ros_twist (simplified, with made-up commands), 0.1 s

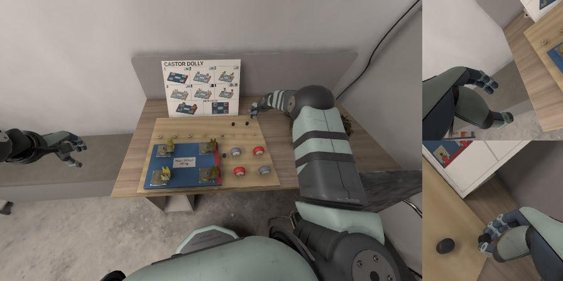R 670 -391 35, 0 0 -100, 99 -17 0, 12, tips 13 28 104, 20 53 105, 6 52 105, -8 34 53. L 417 301 251, 0 0 -100, -98 -18 0, 45, tips 12 -10 105, 19 -68 105, 5 -68 106, -8 -34 55. Base. Camera 128 -17 594, 60 -14 -79, -22 -97 0

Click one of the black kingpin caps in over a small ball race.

right_twist: {linear: {x: -0.064, y: 0.130, z: 0.130}, angular: {x: 0.02, y: -0.01, z: 0.29}}
right_gripper: {position: 0.000}
right_thumb: {thumb_x: 0.000, thumb_y: 0.000, thumb_z: 0.000}
right_index: {index_x: 0.000, index_y: 0.000, index_z: 0.000}
right_middle: {middle_x: 0.000, middle_y: 0.000, middle_z: 0.000}
right_ring: {ring_x: 0.000, ring_y: 0.000, ring_z: -0.014}
left_twist: {linear: {x: 0.000, y: -0.003, z: 0.001}, angular: {x: 0.00, y: 0.00, z: 0.00}}
left_gripper: {position: 0.045}
left_thumb: {thumb_x: 0.000, thumb_y: 0.000, thumb_z: 0.000}
left_index: {index_x: 0.000, index_y: 0.000, index_z: 0.000}
left_middle: {middle_x: 0.000, middle_y: 0.000, middle_z: 0.000}
left_ring: {ring_x: 0.000, ring_y: 0.000, ring_z: 0.000}
cmd_vel: {linear: {x: 0.000, y: 0.000}, angular: {z: 0.00}}
